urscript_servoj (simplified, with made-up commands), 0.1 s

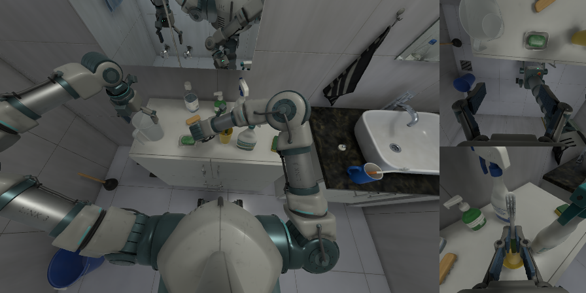R joints 125 -7 -126 99 -102 92 -41, 528 -31 1029, 65 -54 -54, -65 -76 0, 9. L joints -18 133 35 107 129 -85 36, 418 309 1160, 0 0 -100, 0 -100 0, 96. Torso joints 341. Base. Camera 81 5 1624, 45 1 -89, 2 -100 0
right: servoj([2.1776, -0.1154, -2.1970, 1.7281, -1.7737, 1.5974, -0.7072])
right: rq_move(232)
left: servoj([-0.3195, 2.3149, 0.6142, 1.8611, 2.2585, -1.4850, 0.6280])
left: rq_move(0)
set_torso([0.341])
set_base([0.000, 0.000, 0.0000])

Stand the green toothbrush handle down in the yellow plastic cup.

right: servoj([2.1323, -0.1363, -2.2300, 1.7246, -1.8000, 1.5803, -0.6629])
right: rq_move(255)
left: servoj([-0.3179, 2.3153, 0.6149, 1.8605, 2.2598, -1.4868, 0.6280])
set_base([0.000, 0.000, 0.0002])
